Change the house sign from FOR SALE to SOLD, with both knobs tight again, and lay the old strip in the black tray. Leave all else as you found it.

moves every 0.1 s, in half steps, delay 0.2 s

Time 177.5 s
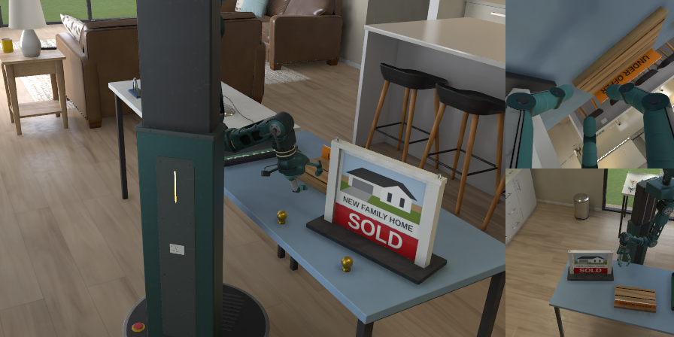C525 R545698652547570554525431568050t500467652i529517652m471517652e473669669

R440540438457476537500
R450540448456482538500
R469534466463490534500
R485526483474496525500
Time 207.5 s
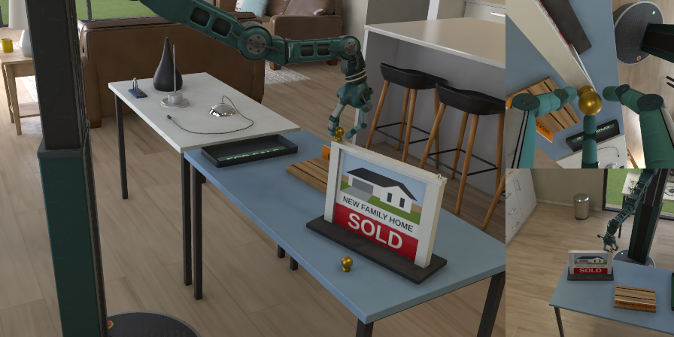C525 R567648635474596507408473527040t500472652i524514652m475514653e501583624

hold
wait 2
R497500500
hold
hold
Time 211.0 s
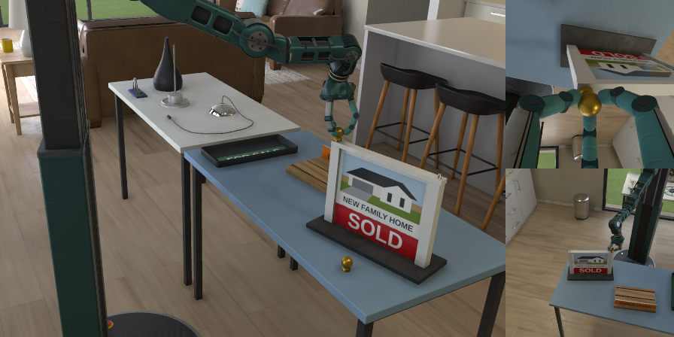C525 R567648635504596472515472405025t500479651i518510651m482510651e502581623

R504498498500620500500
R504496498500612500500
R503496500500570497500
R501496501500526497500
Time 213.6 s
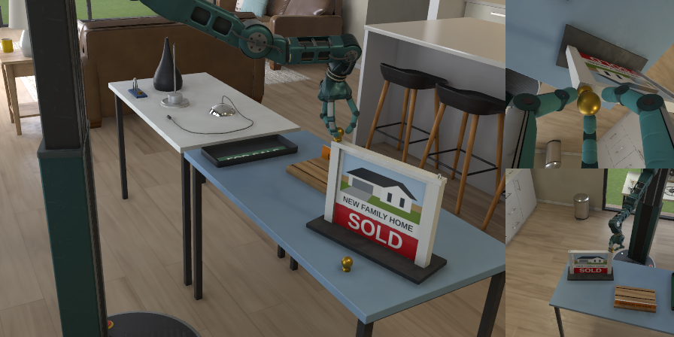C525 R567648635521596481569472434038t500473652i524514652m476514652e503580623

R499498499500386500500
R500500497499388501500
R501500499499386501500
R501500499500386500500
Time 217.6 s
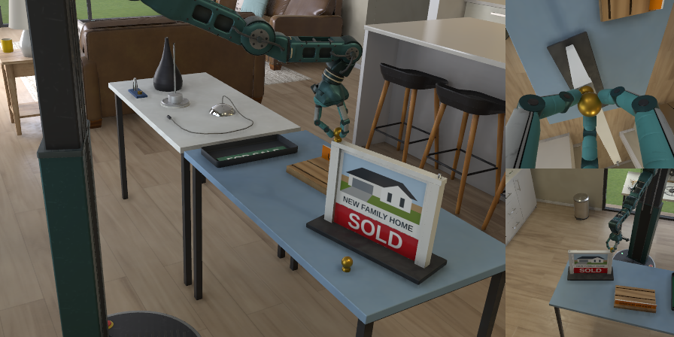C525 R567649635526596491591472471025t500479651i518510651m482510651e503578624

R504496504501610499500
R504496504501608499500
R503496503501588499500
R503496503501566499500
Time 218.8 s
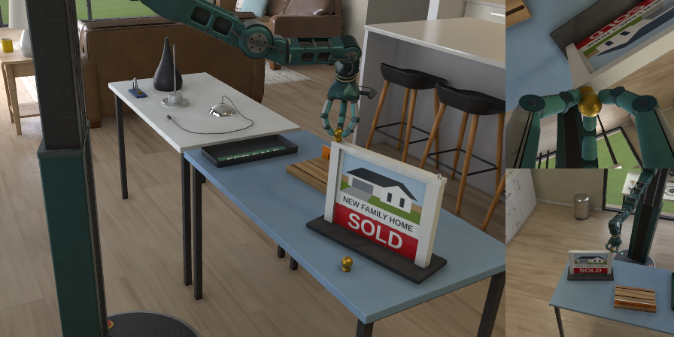C525 R567649635489596475464472411025t500479651i518511651m482510651e502581623

R501494501499542499500
R501494501500528500500i466480475m535480473
R501494501500522500500
R499498501499496499500
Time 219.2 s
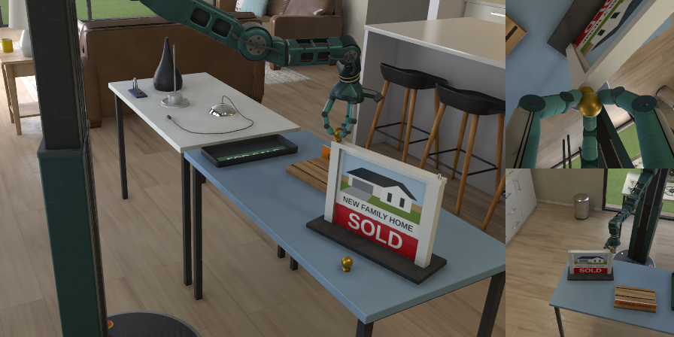C525 R567649635483596479441472424024t500480651i518510651m482510651e502582623

hold
hold
R499498501500500500500
hold
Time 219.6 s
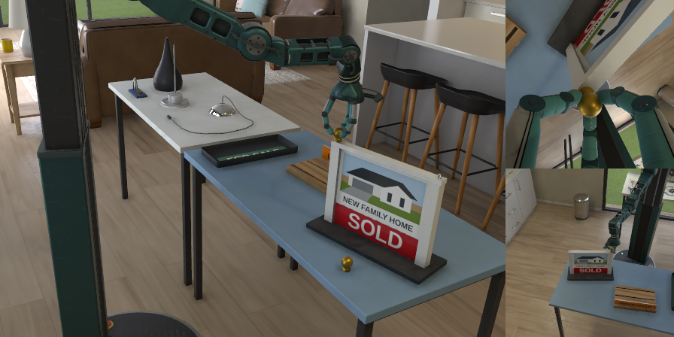C525 R567649635484596478442473423024t500480651i518510651m482510651e501582623

R499498501500504500500t500529482i465479473m536479471
R500496500500516500500i464479472m537478470
R501494501499522501500t500530481
R501494501497520500500
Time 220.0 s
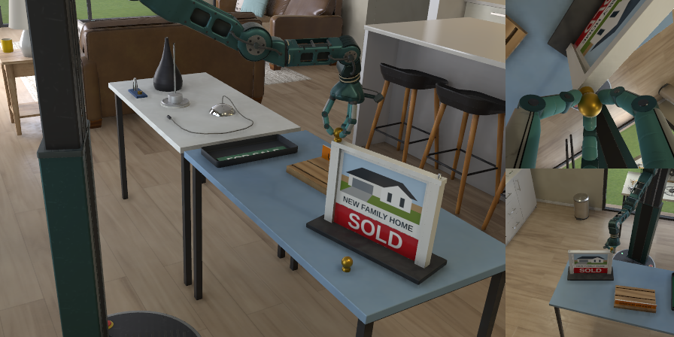C525 R567649635482596479439473426024t500480651i518510651m482510651e501582623

R501494501499514499500
hold
hold
Rt500526485i468482477m533481475
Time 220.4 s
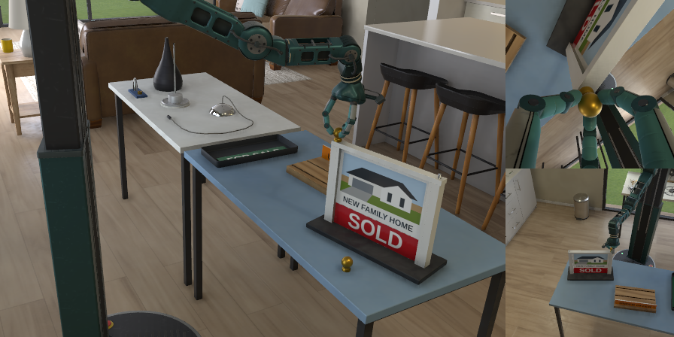C525 R567649635480596480433472431024t500480651i518510651m482510651e502582623

Rt500512495i485491493m515491492
Rt500499500i500500501m500500501
Rt500499500i501500500m499500500
Rt500499499i501501499m499501499
Rt500499500i501501499m499500499
Rt500496500i503502499m497502499
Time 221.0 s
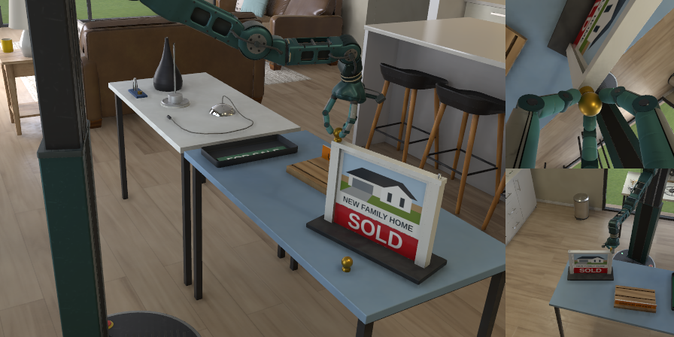C525 R567648636481596481432472432030t500478651i520512652m480512653e502581623

Rt500490501i508505500m491505500
Ri508505501
Ri506503501m494503501
hold
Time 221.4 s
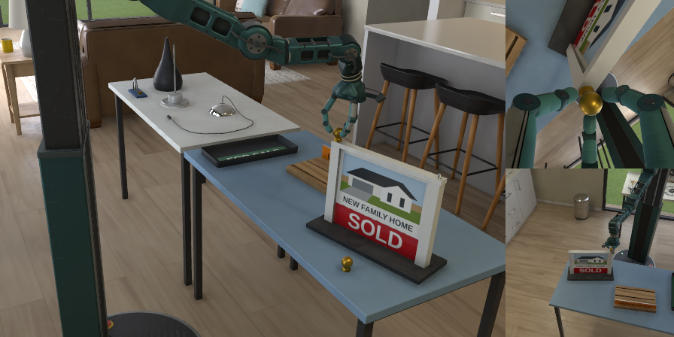C525 R567648636481596480432472432045t500469652i526515652m473515652e502581623

R499500499t500499500
R499498499
R499486499
R500468500
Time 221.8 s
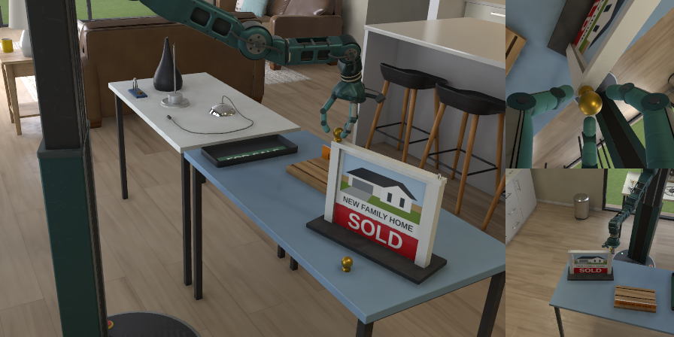C525 R567648635480596480432472432050t500467652i529516652m471517653e502582623

R500452500500494500500
R496440499500486500500
R487442496500478500500
R477452492501470501500
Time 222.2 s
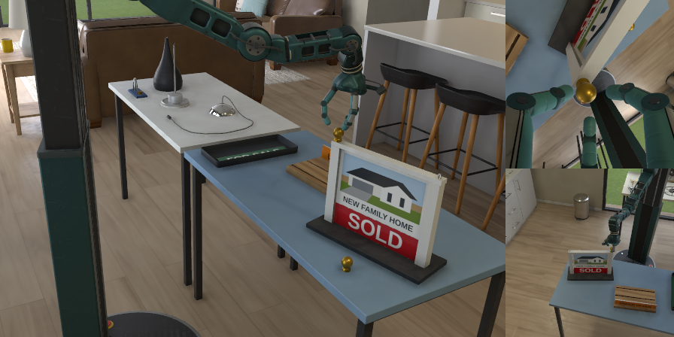C525 R567639635482596480435473429050t500467652i529516652m471517653e501583623

R463466484500464503500
R453476477502462504500
R450486477500464503500
R457494479499468501500
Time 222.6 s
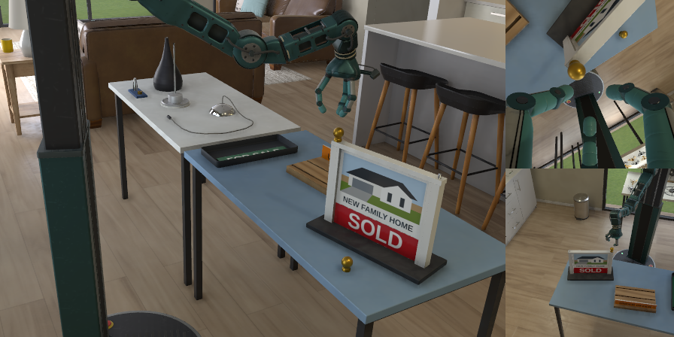C525 R560631632487596476455473415050t500467652i529516652m471517653e497590621

R470500485499474501500
R486500495500482500500
R496500499
R500502500500498500500
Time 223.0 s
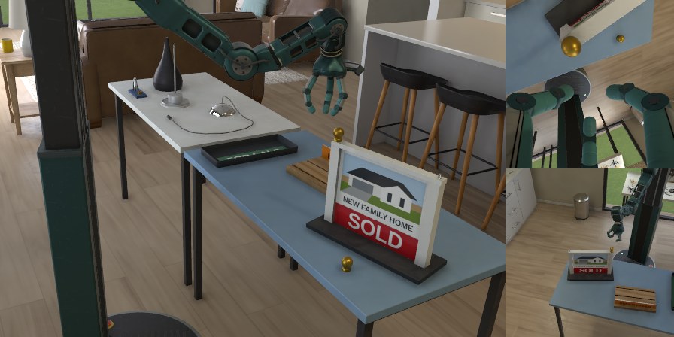C525 R553630629492596474472473408050t500467652i529516652m471517653e493596619

hold
R500500500
hold
B505500495
B517500485
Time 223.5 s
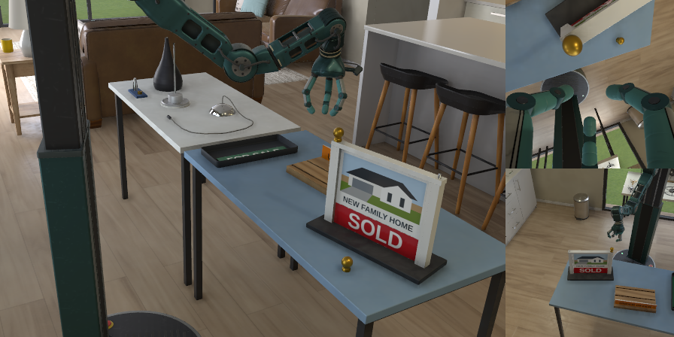C525 R553630629492596474473473408050t500467652i529516652m471517653e493596619

B531499471
R510506498 B543498459
R514508497 B553498450
B560497446
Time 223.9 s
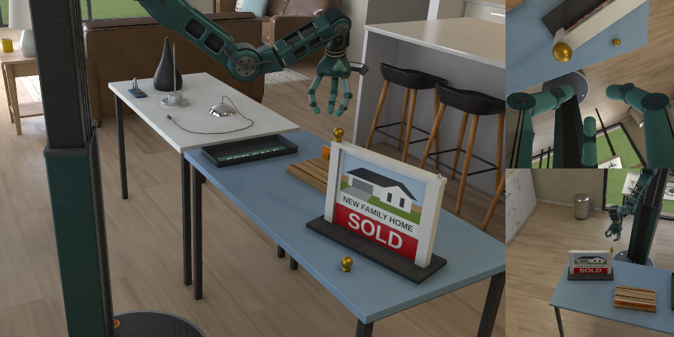C525 R561629622491596474468473409050t500467652i529516652m471517653e505596614

B564497442
B562497442
R497498497 B558497446
B552497452
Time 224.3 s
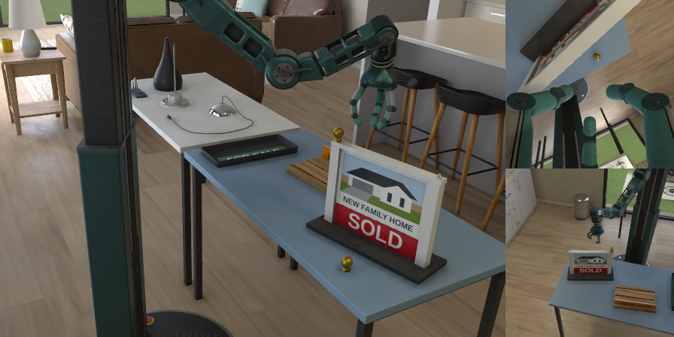C525 R589630599486596476454472416050t500467652i529516652m471517653e531596601

B542498462
B529499475
R494496503 B515499487
R490494507
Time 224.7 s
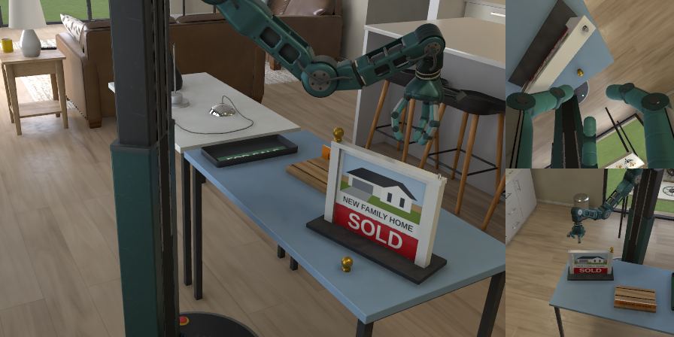C525 R607631576483596478443473423050t500467652i529516652m471517653e548596588

hold
hold
hold
hold
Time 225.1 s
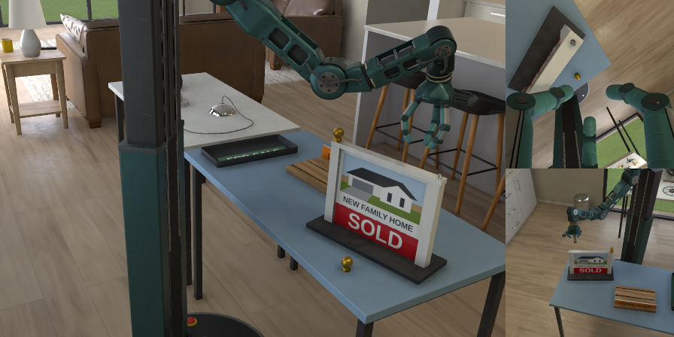C525 R608630575483596478442473424050t500467652i529516652m471517653e549596587

hold
hold
hold
R494500500
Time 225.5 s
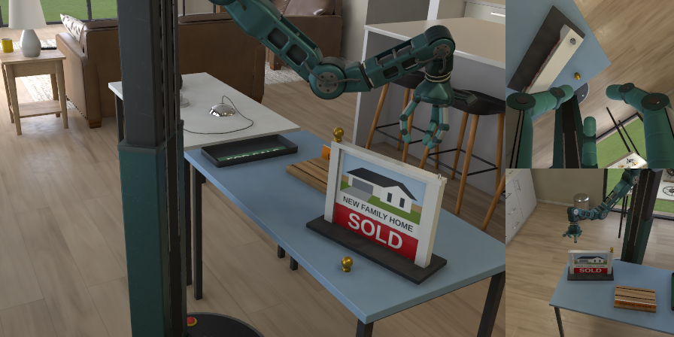C525 R609630575483596478442473424050t500467652i529516652m471517653e549596587

R490510490500496497500
R482526478501490496500
R468548464501482496500
R455564455500474497500
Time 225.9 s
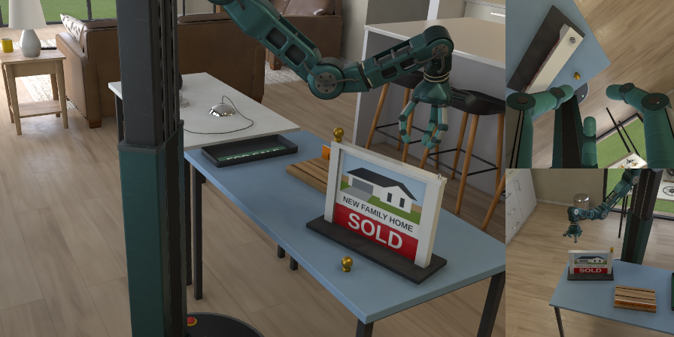C525 R607632574485596478443473422050t500467652i529516652m471517653e546598586

R446576455501468499500
R444582461500466500500
R445586468500464500500
R448588476500462500500
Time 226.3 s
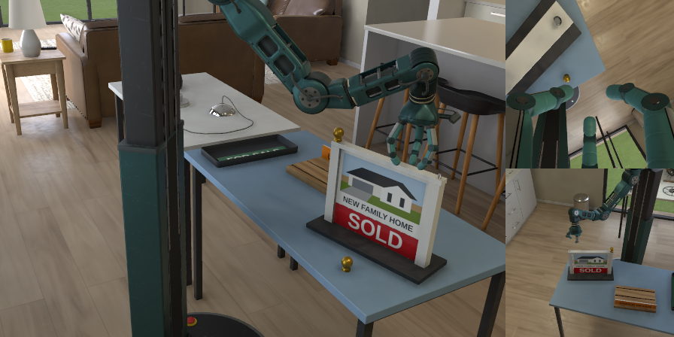C525 R597646565491597477459475412050t500467652i529516652m471517653e535608583

R451588484499462501500
R453586491499462501500
R455584498499462501500
R458582504499462501500
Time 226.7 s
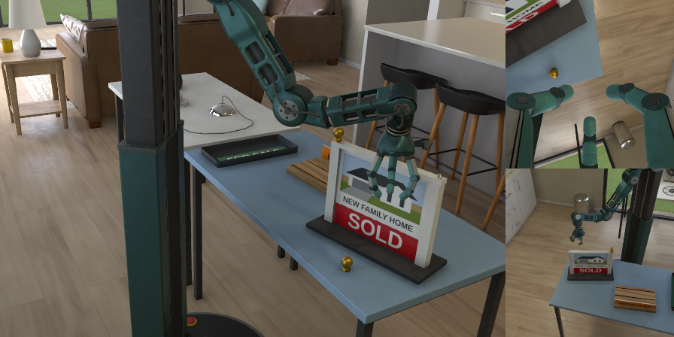C525 R587664560498597475484474405050t500467652i529516652m471517653e524615584

R461578512499462501500
R464578518499462501500
R467576524500464500500
R470574529500464500500
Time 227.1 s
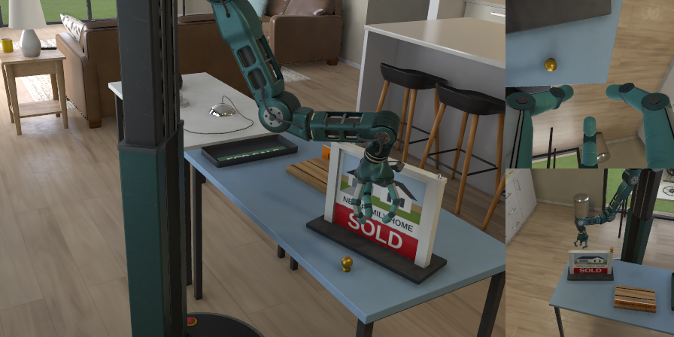C525 R578682562504597474512474404050t500467652i529516652m471517653e517619587

R473570532497462500500
R476568535497462500500
R478564535500464500500
R484560532500466500500
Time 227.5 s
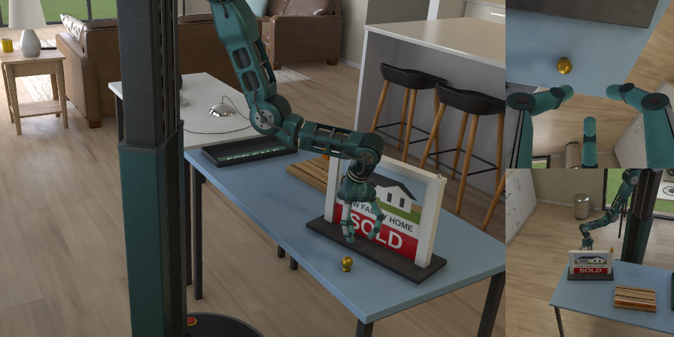C525 R572697568511596475537473411050t500467652i529516652m471517653e512622591

R491546524500474500500
R495530514500484500500
R499514504500492500500
R500506500
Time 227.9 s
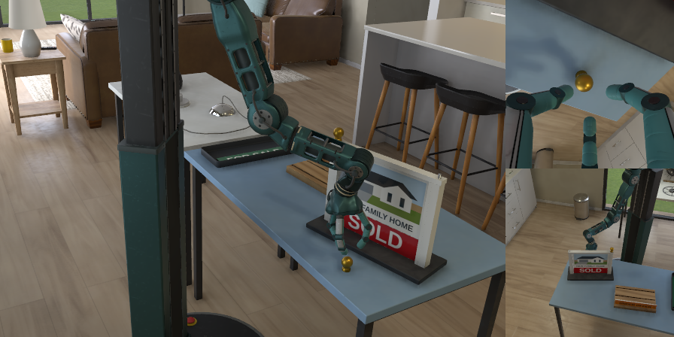C525 R569709574516596478556473422050t500467652i529516652m471517653e513622592

R500500500
hold
R500500500t500502500i498499500m503498499
R504510498t500503499i496498499m505497498
R507520496t500513496i483490494m518489493
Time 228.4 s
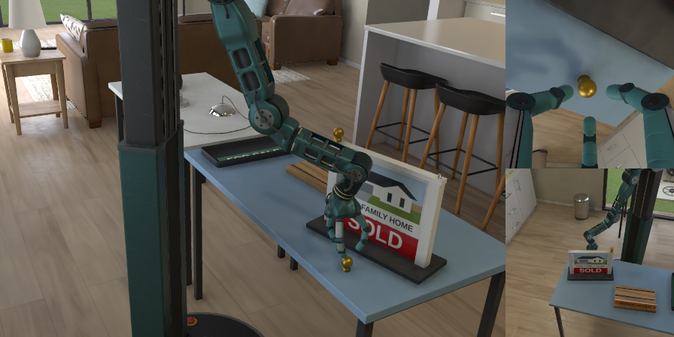C525 R569710574516596478558473423050t500467652i529516652m471517653e513622592

R505532494t500502500i498499500m501499500
R503538497t500508498i489494496m510494496
R501534499t500495502i507504503m493504503
R500524500t500497502
